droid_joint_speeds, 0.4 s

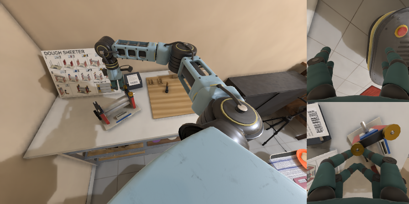R joints 90 40 -87 81 -90 93 74, 550 -216 947, 0 0 -100, -83 56 0, 16, tips 18 -16 130, 19 16 130, -19 3 131, -19 -6 130. L joints -13 22 -45 42 -163 18 -57, 93 290 373, 0 0 -100, 0 -100 0, 112, tips 19 66 131, 19 -66 131, -19 -66 131, -19 66 131. Torso joints 662. Base. Head -44 52. Camera 107 -53 1356, 44 -44 -78, -70 -72 0

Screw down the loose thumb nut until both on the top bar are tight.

[0.01, 0.04, -0.01, 0.05, -0.01, 0.02, 0.03, 0.85, -0.002, -0.059, 0.024, 0.003, 0.088, 0.049, 0.000, 0.085, 0.061, 0.000, -0.084, 0.056, -0.01, 0.00, 0.01, 0.01, -0.02, 0.00, 0.01, 0.00, 0.000, 0.000, 0.000, 0.000, 0.000, 0.000, 0.000, 0.000, 0.000, 0.000, 0.000, 0.000, 0.000, 0.000, 0.000, 0.000, 0.00, 0.00]
